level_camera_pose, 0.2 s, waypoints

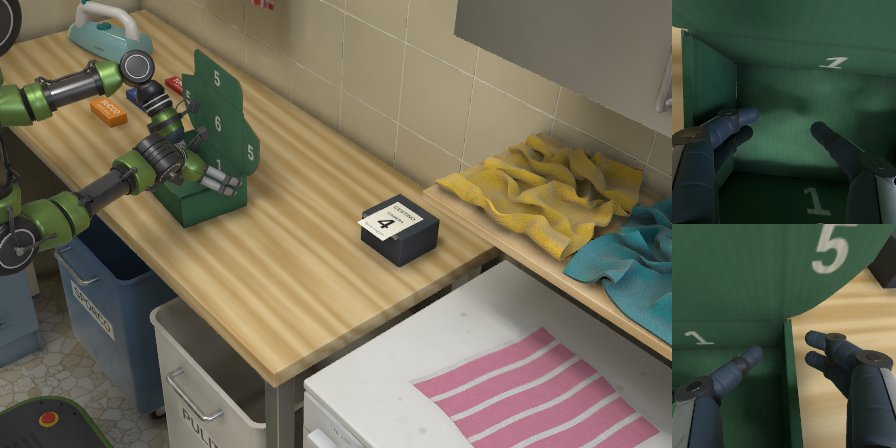R -198 1026 1494, 68 62 39, 58 -12 -81, 42, tips 0 -30 145, 12 29 146, -12 29 146. L -310 1051 1601, 19 97 18, 58 4 -81, 55, tips 0 36 146, 12 -33 147, -12 -40 148. Base. Camera 1102, 2 60 80, 100 -3 0
R450756623568562539558488419042t500500500i500500500m500500500 L422763650519597518558504419055t500500500i500500500m500500500 B500500500

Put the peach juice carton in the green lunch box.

R446748621567562540560486421045t500499500i500502500m500501500 L420750651518597519561504421053t500499499m500505498
